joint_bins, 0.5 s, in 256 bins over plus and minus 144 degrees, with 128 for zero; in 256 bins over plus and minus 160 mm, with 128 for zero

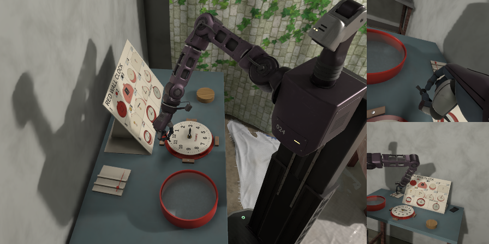R joints 47 99 -97 109 112 -7 -21, 309 -392 136, -8 18 -98, 99 13 -6, 2, tips 15 28 91, 17 47 92, 6 38 53, -8 36 47, -18 35 43. Torso joints 886. Base. Camera 756 319 1092, -42 -56 -72, -81 59 1

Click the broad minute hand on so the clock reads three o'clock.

141 129 114 124 153 121 95 0 128 128 128 128 128 128 128 128 128 128 128 128 128 128 128 128 128 128 128
